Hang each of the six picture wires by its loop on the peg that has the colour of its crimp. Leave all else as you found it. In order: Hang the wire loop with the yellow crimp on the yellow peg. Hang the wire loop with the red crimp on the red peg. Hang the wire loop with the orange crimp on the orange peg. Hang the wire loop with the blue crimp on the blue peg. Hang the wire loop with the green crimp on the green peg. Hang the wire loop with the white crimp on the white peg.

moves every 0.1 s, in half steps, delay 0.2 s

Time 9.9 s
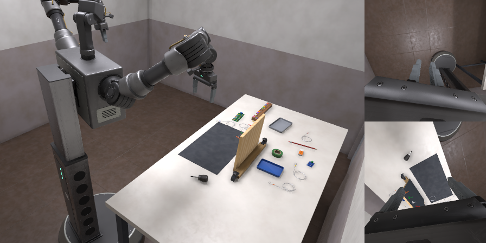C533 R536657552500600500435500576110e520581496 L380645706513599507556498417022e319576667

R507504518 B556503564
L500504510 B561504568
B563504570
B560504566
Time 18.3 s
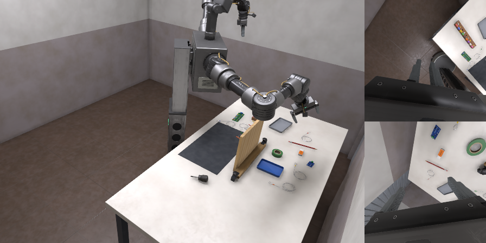C533 R683691572553580528417556499110e600646515 L626645791515599497491498400022e553576799

hold
hold
R498516494492488500460
R497534486480472499460
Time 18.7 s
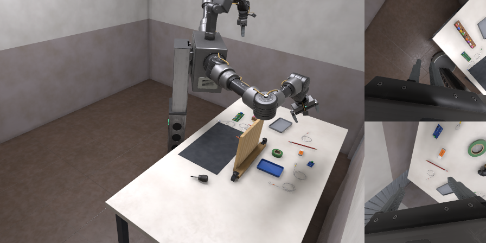C533 R683690573554580527418556497110e601646516 L626645791515599497491498400022e553576799

R495558478466450500460
R493576474456430500460
R491586472452418500460
R491588472454412500460
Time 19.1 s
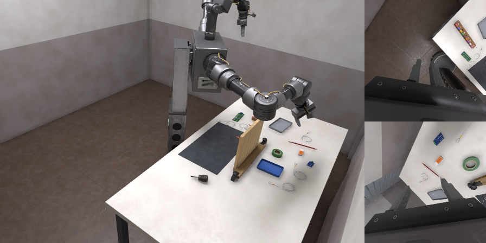C533 R682698570547584526422554468070e601647516 L626645791515599497491498400022e553576799

R491582472458410498500
R491578470460410498500
R490576466462408500500
R490574464464408502500
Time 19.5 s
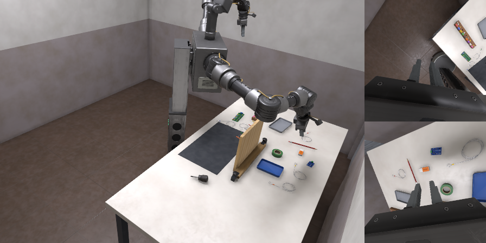C533 R681716564532592523459536416023e605651519 L626645791515599497491498400022e553576799

R490572462466406502500e533502523
R490568460466406502500
R492564458468404503500
R490564458470406507500
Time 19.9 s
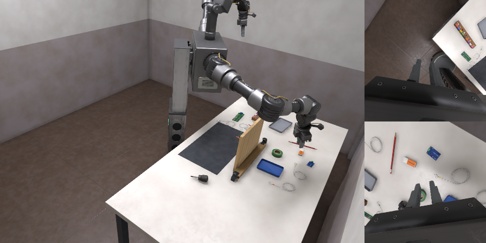C533 R679731557518597517520513403023e610653523 L626645791515599497491498400022e553576799

R492558462474410509500
R492552466478416511500
R495538476484434511500
R495526486490454508500
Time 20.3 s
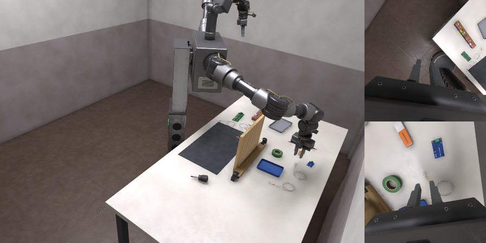C533 R677744548505600504578499438023e619654530 L626645791515599497491498400022e553576799

R498514494494474504500
R498506498496486502500
R500502500498494502500
R500500500
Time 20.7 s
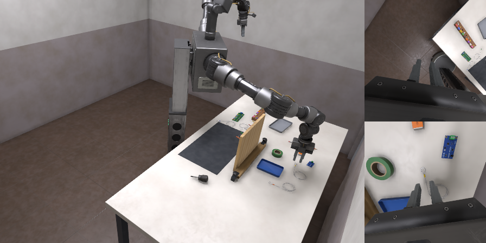C533 R677748547500600500590500457023e622655534 L626645791515599497491498400022e553576799

hold
hold
R500518502500502500500
R502536504500506500500
R502548504500506500500
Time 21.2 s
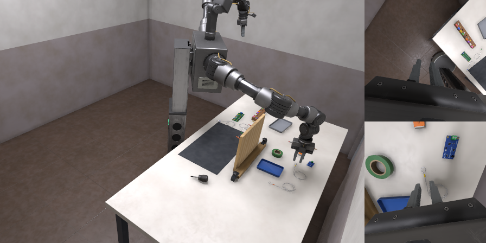C533 R677748547499600500591500458023e623655534 L626645791515599497491498400022e553576799

R504546502500506498500
R500536500
R500526500
R498518500
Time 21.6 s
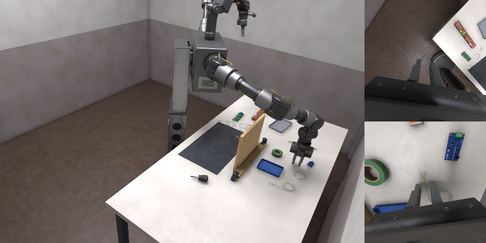C533 R677756547499600500589500455023e624660537 L626645791515599497491498400022e553576799

R500512500
hold
R500512500
hold
